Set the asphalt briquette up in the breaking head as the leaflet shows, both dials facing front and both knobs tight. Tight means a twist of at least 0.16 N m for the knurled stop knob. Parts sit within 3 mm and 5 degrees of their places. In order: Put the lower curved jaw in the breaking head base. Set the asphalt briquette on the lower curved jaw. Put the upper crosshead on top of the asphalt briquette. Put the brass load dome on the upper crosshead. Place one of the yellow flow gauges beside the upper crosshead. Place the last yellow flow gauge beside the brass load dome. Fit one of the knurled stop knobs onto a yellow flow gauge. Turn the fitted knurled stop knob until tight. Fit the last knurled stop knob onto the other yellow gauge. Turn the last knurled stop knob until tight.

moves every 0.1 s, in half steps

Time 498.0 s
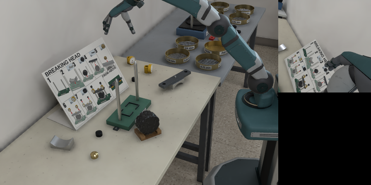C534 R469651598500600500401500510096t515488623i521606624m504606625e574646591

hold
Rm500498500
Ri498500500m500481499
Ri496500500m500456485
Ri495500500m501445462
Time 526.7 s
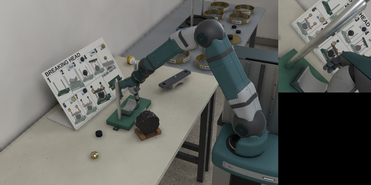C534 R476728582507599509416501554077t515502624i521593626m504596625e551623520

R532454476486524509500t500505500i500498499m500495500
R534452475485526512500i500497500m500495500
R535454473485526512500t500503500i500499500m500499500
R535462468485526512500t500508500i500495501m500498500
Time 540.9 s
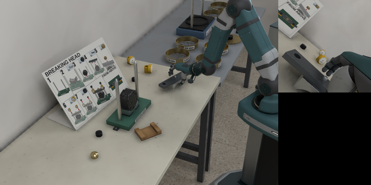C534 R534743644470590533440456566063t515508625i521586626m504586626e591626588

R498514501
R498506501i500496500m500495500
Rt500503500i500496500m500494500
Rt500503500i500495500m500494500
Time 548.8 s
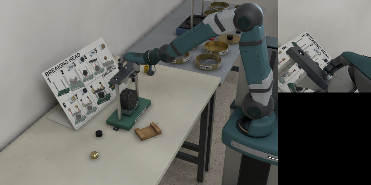C534 R474695584460588527421452539039t516517624i520571625m504572626e583612526

R504540499
R503542497
R503538497
R504532499
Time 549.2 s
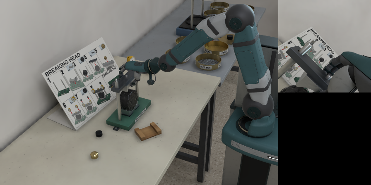C534 R474705584460588527421452539039t516517624i520571625m504572626e577614529

R504522499
R504512499
hold
hold
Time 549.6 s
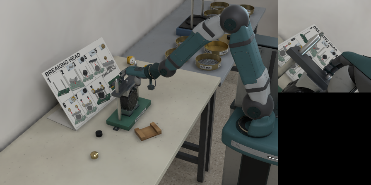C534 R474711584460588527421452539039t516517624i520571625m504572626e574616531

hold
hold
hold
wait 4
R502498499t501521496i500487497m500493498
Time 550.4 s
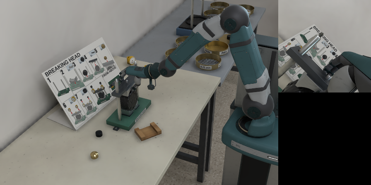C534 R474710584460588527421452539039t516517624i520571625m504572626e574616531

Rt500499500i500499500m500499500
Rt500498500i500502500m500502500
R504494499t500497500i500504500m500504500
Rt500495499i500511499m500511499
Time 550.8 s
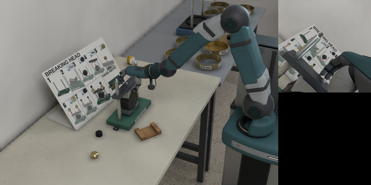C534 R474710584460587527421452539051t516509624i521575626m504575626e574616531

Rt499498500i500512500m500511500
Ri500508500
Rt499500500m500503500
Rt500502500
hold
Rt500502500
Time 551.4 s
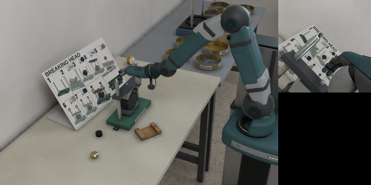C534 R474710584460588527421452539061t515509624i521584625m504585626e574616531

hold
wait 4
R502488499
R507472495
R518454491499500498500t500505500i500495500m500495500
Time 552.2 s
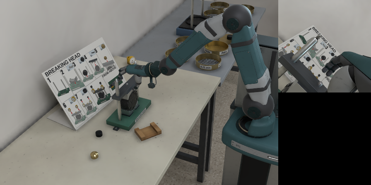C534 R475707583460588527421452539061t515509624i521584625m504585626e576615530

R527442486
R542452475496500495500t500505500i500495500m500495500
R562478455493498492500t500501500i500499500m500499500
R559504432493494487500t500509499i500494499m500497499
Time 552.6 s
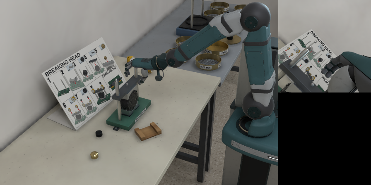C534 R485698577463590524419456540051t515514624i521579625m504580626e590611522

R529520415493486487500t500502500i500498500m500498500
R500530404493480487500t500508499i500494499m500496499
R484532400493478487500t500498500i501501500m500499500
R478532397493476487500
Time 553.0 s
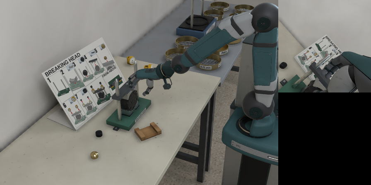C534 R487704558469594516411465530041t516520624i521574625m504576625e595610518

R473532395494476489500i500503501
R473534395494476489500
R473534395496476489500
R471534394495476487500
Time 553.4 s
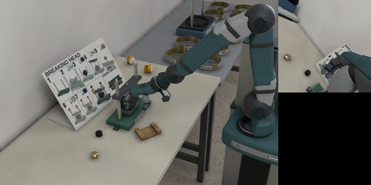C534 R483711536475596508405474515046t515517624i521578626m504577625e590611518

R467536395495476487500
R454540406495480487500
R436546421495484487500
R420552441497490486500
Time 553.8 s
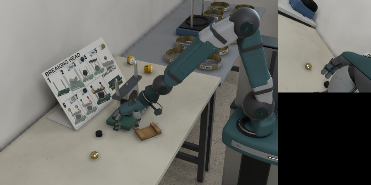C534 R473720518485599503401485501046t515516624i521577626m504577625e576614517

R409554464498494488500
R403552479499498490500
R403552490499500490500
R408550492499502490500
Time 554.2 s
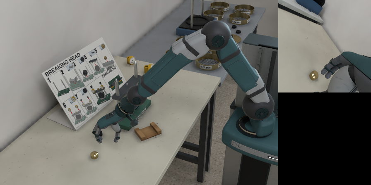C534 R453731513494600501400494499046t515516624i521577626m504577625e553624516

R418544495497502492500
R439532496498502494500
R465518497
R485508499
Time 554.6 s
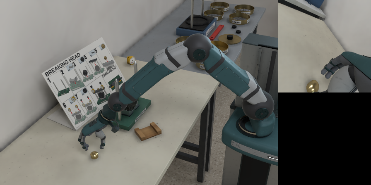C534 R440738512500600500400500500046t515516624i521577626m504577625e541634516

hold
hold
hold
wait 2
R500502500
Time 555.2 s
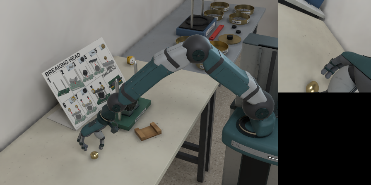C534 R440738512499600500400499500046t515516624i521577626m504577625e541634516

R498502501
hold
hold
hold
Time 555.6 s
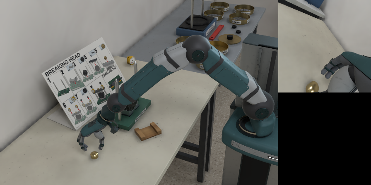C534 R440738512499600500400499500046t515516624i521577626m504577625e541635516

R502524499501500497500
R502548499t500505501i500494500m500496501
R500548500
R500536500t500505500i500494500m500495500
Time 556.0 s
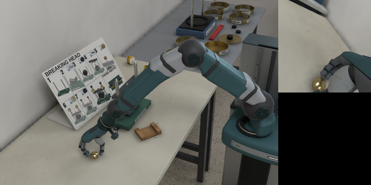C534 R440747512501600500400501500038t515520625i521572626m504574626e537638516

R500520500t500505500i500494500m500494500
Rt500505500i500494500m500494500
Ri500494500m500494500
Rt500501500i500493500m500494500
